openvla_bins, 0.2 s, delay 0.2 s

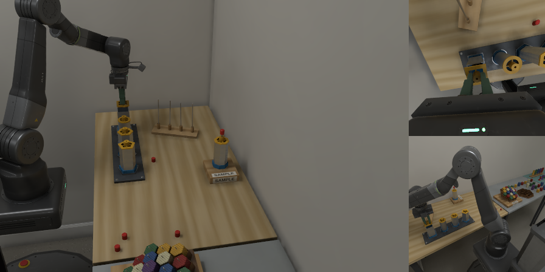R -338 -148 1644, -3 87 50, 12 50 -86, 17. Base. Camera 1672, 4 -86 -50

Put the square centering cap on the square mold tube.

128 128 128 128 128 128 17 128 128 128
